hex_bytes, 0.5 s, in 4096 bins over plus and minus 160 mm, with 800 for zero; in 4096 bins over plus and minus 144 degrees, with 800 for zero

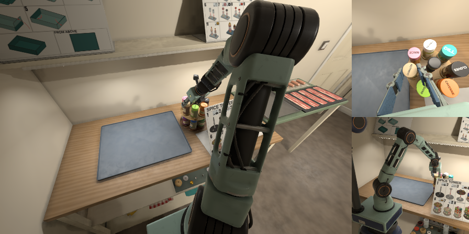R 70 497 662, -28 82 50, 86 -1 50, 42. Base. Head -20 43. Camera 1577, 0 68 73, 100 0 0

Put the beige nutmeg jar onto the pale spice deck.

7C57FB859800800800C22800800800800800
